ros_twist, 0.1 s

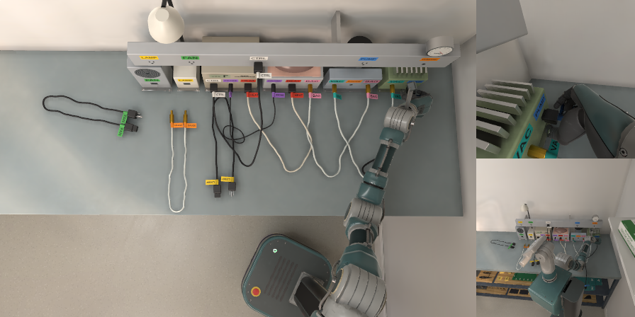R 20 -851 892, 25 -61 -75, -92 -39 0, 24, tips 15 20 124, 15 74 125, 6 44 69, -10 42 59, -22 40 54. Base. Camera 393 -218 2125, 6 -12 -99, -90 -44 0

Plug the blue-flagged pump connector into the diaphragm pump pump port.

twist: {linear: {x: 0.003, y: -0.001, z: 0.002}, angular: {x: 0.01, y: 0.29, z: 0.09}}
gripper: {position: 0.024}
thumb: {thumb_x: 0.000, thumb_y: 0.000, thumb_z: 0.000}
index: {index_x: 0.000, index_y: 0.000, index_z: 0.000}
middle: {middle_x: 0.000, middle_y: 0.000, middle_z: 0.000}
ring: {ring_x: 0.000, ring_y: 0.006, ring_z: 0.017}
little: {little_x: 0.001, little_y: -0.008, little_z: 0.020}
cmd_vel: {linear: {x: 0.000, y: 0.000}, angular: {z: 0.00}}
